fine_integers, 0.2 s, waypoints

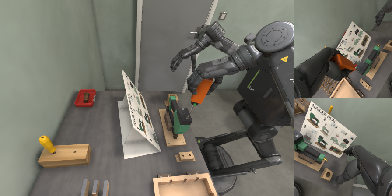R 450 -126 317, 0 0 -100, 99 10 0, 96, tips 15 -12 123, 21 105 125, 4 107 126, -13 107 122, -28 104 102. L 462 148 394, 0 1 -100, -94 34 0, 36, tips 15 -21 125, 21 -71 125, 4 -72 126, -12 -65 122, -28 -68 109. Base. Camera 678 519 675, -5 -74 -67, -100 -1 8
45037,-12560,31750,-21050,-23304,-7,9600,1520,-1194,12293,2093,10472,12455,355,10654,12576,-1271,10724,12182,-2822,10434,10225,46193,14797,39402,-18074,25663,82,3566,1518,-2110,12452,2092,-7144,12506,405,-7209,12576,-1223,-6523,12154,-2768,-6775,10909,0,0,0

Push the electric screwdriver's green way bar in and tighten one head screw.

45021,-12576,31757,-20951,-23291,-51,9600,1519,-1219,12352,2094,10642,12431,359,10671,12574,-1266,10721,12185,-2828,10398,10210,46163,14781,38900,-18086,25650,69,2040,1869,-6109,10843,2077,-4614,11698,449,-5701,12074,-1225,-6517,12156,-2762,-6760,10907,6,50,-3
